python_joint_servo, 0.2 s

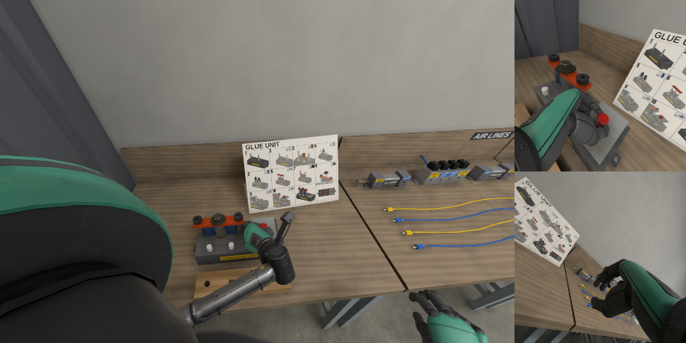R joints 20 74 -79 131 -66 -54 109, 365 -168 184, 70 11 -71, 65 31 69, 19, tips 15 30 124, 24 64 125, 6 64 125, -10 40 66, -22 39 59. L joints -13 13 -27 112 -50 -89 143, 390 241 106, 70 12 -71, 16 -99 0, 10, tips 16 -30 124, 16 -65 125, 6 -45 63, -10 -43 56, -22 -42 51. Torso joints 418. Base. Head 34 40. Camera 73 48 667, 63 44 -64, 56 -83 0
right.servo_j([0.343, 1.290, -1.384, 2.289, -1.145, -0.945, 1.897])
right.gripper.move(0.019)
right.move_thumb(0.015, 0.030, 0.124)
right.move_index(0.024, 0.064, 0.125)
right.move_middle(0.006, 0.064, 0.125)
right.move_ring(-0.010, 0.040, 0.066)
right.move_little(-0.022, 0.039, 0.059)
left.servo_j([-0.221, 0.223, -0.469, 1.953, -0.878, -1.555, 2.495])
left.gripper.move(0.010)
left.move_thumb(0.016, -0.030, 0.124)
left.move_index(0.016, -0.065, 0.125)
left.move_middle(0.006, -0.045, 0.063)
left.move_ring(-0.010, -0.043, 0.056)
left.move_little(-0.022, -0.042, 0.051)
torso.move(0.418)
base.move(0.000, 0.000, 0.000)
head.move(0.600, 0.691)

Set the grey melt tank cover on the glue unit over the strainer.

right.servo_j([0.343, 1.291, -1.384, 2.290, -1.146, -0.946, 1.897])
right.gripper.move(0.020)
right.move_little(-0.021, 0.039, 0.059)
left.servo_j([-0.216, 0.218, -0.472, 1.945, -0.879, -1.562, 2.483])
left.gripper.move(0.000)
left.move_thumb(0.019, -0.049, 0.117)
left.move_index(0.018, -0.045, 0.119)
left.move_middle(0.006, -0.045, 0.062)
left.move_little(-0.021, -0.042, 0.051)
head.move(0.599, 0.691)
